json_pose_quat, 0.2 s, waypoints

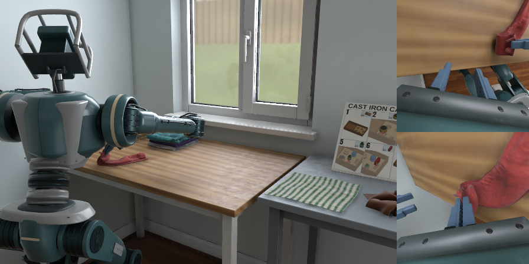R 376 12 820, 13 63 -77, -15 -75 -64, 3. L 408 186 866, -10 -30 -95, -57 -77 30, 47. Base. Camera -1077 -688 1291, 95 18 -24, 18 -98 -1
{"right": {"position": [0.376, 0.012, 0.820], "rotation": [0.340, -0.936, 0.091, -0.035], "gripper": 0.003}, "left": {"position": [0.408, 0.186, 0.866], "rotation": [0.158, 0.940, -0.301, 0.000], "gripper": 0.047}, "base": [0.000, 0.000, 0.000]}

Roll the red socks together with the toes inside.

{"right": {"position": [0.374, 0.004, 0.816], "rotation": [0.374, -0.922, 0.089, -0.038], "gripper": 0.004}, "left": {"position": [0.403, 0.166, 0.859], "rotation": [0.188, 0.951, -0.246, -0.009]}}
